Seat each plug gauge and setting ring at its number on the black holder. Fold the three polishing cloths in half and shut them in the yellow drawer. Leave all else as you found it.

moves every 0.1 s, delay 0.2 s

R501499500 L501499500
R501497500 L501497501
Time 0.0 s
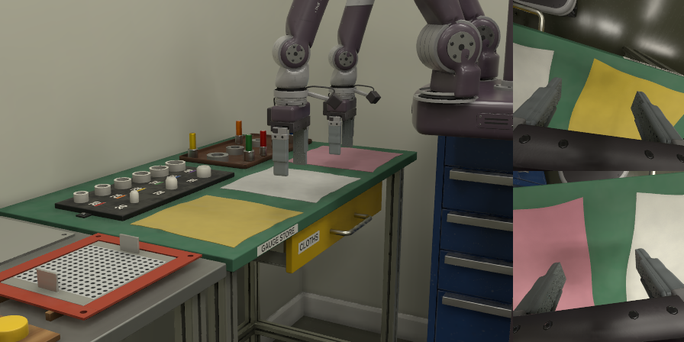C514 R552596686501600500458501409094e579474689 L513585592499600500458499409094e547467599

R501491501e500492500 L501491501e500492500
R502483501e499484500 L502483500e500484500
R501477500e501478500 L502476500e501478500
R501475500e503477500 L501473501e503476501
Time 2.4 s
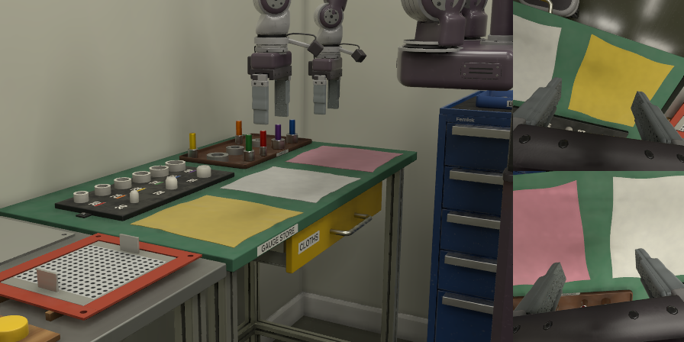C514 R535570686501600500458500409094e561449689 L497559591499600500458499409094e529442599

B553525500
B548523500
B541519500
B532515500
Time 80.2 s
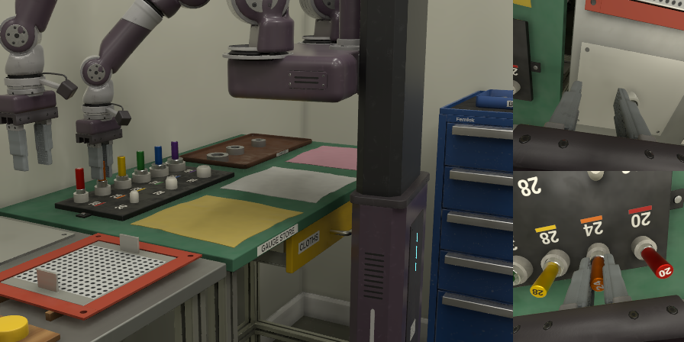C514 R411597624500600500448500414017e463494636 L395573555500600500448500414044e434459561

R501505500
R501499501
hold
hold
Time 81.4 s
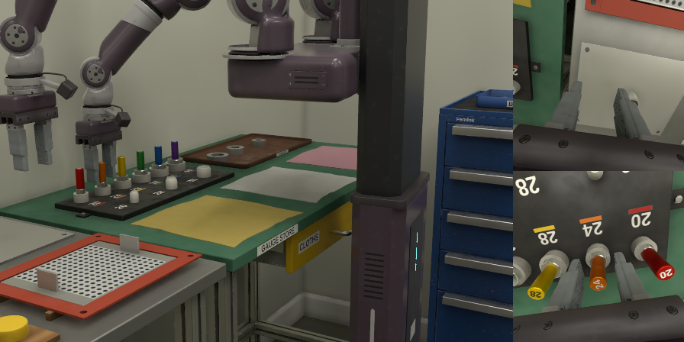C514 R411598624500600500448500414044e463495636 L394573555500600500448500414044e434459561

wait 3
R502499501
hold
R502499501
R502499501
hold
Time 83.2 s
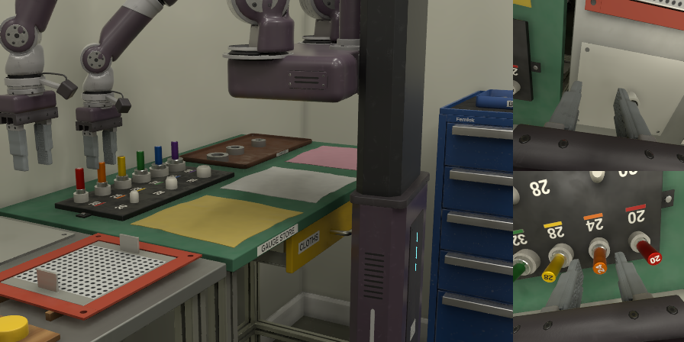C514 R412586625500600500448500414044e464484637 L395573555500600500448500414044e434459561

R516483523500489500503
R520492529500486500500
R522498532501484499504
R523501533501484499500
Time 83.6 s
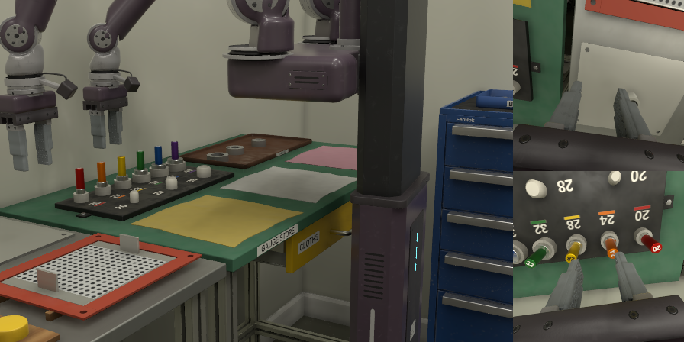C514 R417579631499600500458499409047e468473642 L395573555500600500448500414044e434459561

R523501533500484500504
R523501532500483500500
R522501532501483500503
R523501533501484500500
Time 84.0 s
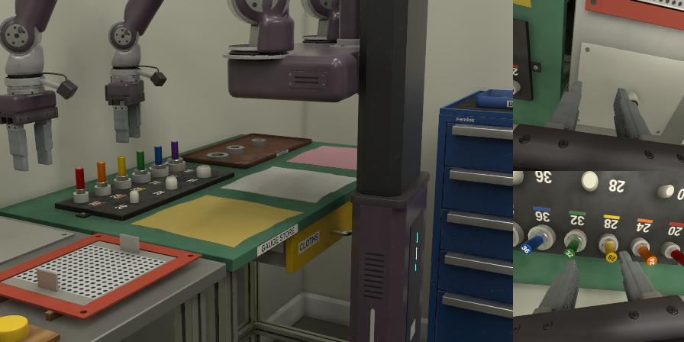C514 R427579647500600499486499401055e471467651 L395573555500600500448500414044e434459561

R523501533501484500504
R523501533501483500500
R522501533501483500504
R522501533501484500500
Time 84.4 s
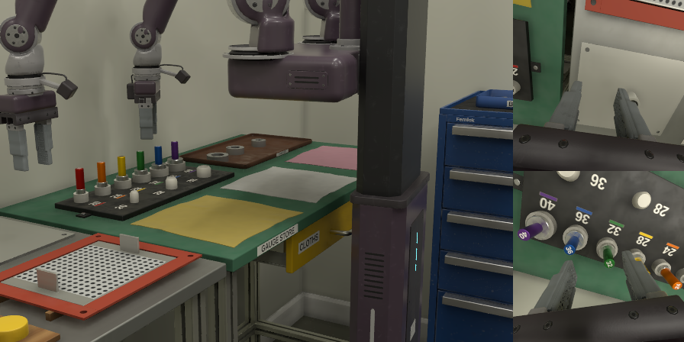C514 R436580660499600500508500400062e474463659 L395573555500600500448500414044e434459561

R522501533501484499504
R523501533501484499500
R522501533500483500504
R522501533500483500500
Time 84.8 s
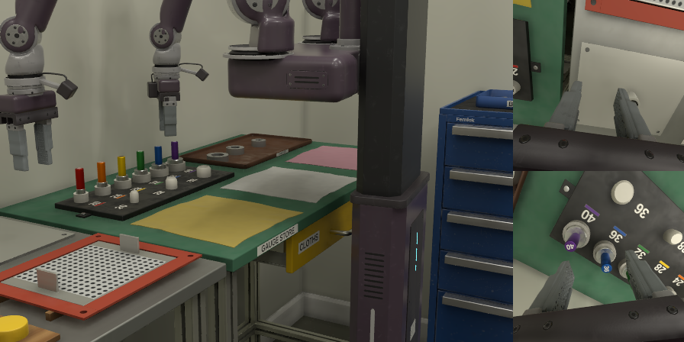C514 R445581674500600500532500405070e478461669 L395573555500600500448500414044e434459560

R523501533501484500504
R522501533501484500500
R523501533501484500500
R522501533501484500500
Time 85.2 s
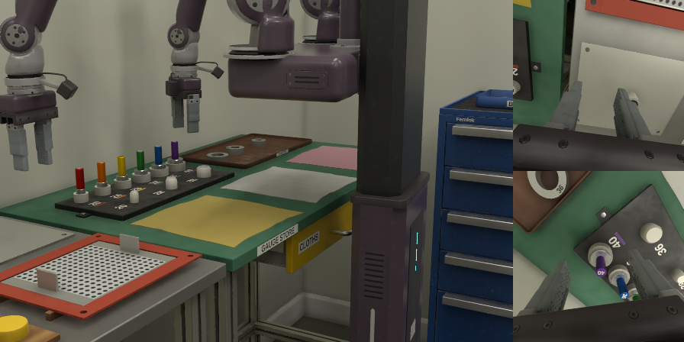C514 R455581688500600499555500417078e483460679 L395573555500600500448500414044e434459560

R522501533501484500500
R522502532501484500500
R520505529501485500503
R516512524501487499500
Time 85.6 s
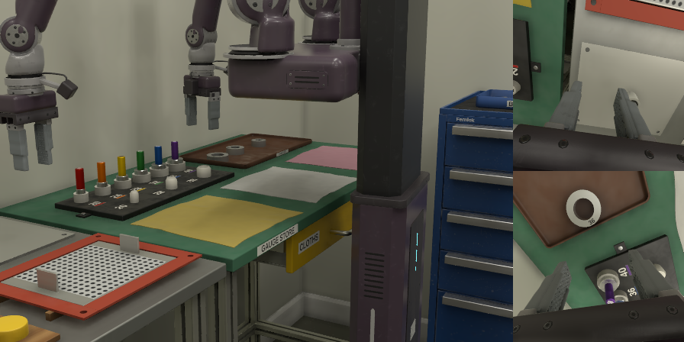C514 R466582703499600499576500435078e489460689 L395573555500600500448500414044e434459560

R512519518501489499500
R507522511501494500500
R503522505
R501519501
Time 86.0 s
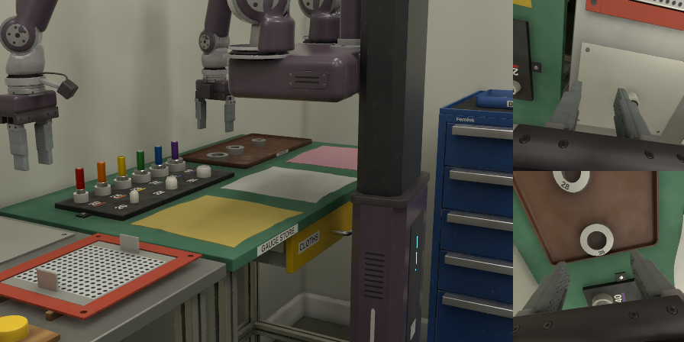C514 R471589711500600499585500448081e490467696 L395573555500600500448500414044e434459560

R501514500
R501509500
R501506500
hold
